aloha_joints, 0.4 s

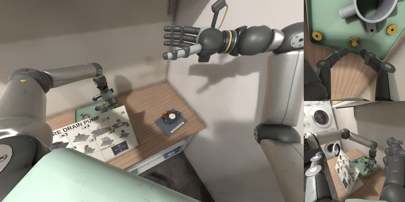R joints 62 14 -19 100 -78 21 160, 474 88 603, -23 97 -7, 97 23 -2, 126, tips 0 -75 145, 23 74 147, 0 74 147, -23 74 147. L joints 82 59 -105 70 -68 4 -21, 540 505 79, 0 -1 -100, 55 83 0, 22, tips 0 21 145, 23 -102 129, 0 -19 147, -23 -103 129. Torso joints 837. Base. Camera 130 27 740, 62 21 -76, 32 -95 0
[1.430, 1.031, -1.829, 1.219, -1.183, 0.062, -0.374, 0.18, 0.000, 0.021, 0.145, 0.023, -0.102, 0.129, 0.000, -0.019, 0.147, -0.023, -0.103, 0.129, 1.091, 0.239, -0.323, 1.745, -1.361, 0.375, 2.795, 1.00, 0.000, -0.075, 0.145, 0.023, 0.074, 0.147, 0.000, 0.074, 0.147, -0.023, 0.074, 0.147, 0.837, 0.000, 0.000, 0.000]

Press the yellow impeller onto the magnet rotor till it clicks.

[1.369, 1.005, -1.830, 1.179, -1.119, 0.059, -0.373, 0.18, 0.000, 0.022, 0.146, 0.023, -0.102, 0.130, 0.000, -0.020, 0.147, -0.023, -0.103, 0.129, 1.091, 0.238, -0.323, 1.744, -1.361, 0.375, 2.795, 1.00, 0.000, -0.075, 0.145, 0.023, 0.074, 0.147, 0.000, 0.074, 0.147, -0.023, 0.074, 0.147, 0.837, 0.000, 0.000, 0.000]
